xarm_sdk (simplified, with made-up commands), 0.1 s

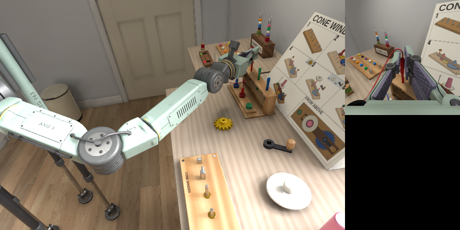R 749 641 941, 25 97 -4, 96 -26 -6, 8. Camera 927 -107 1286, -48 61 -63, 84 52 -13
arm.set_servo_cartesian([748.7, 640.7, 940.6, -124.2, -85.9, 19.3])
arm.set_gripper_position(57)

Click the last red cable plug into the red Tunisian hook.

arm.set_servo_cartesian([747.0, 642.9, 929.5, -170.0, -86.3, 65.1])
arm.set_gripper_position(1)
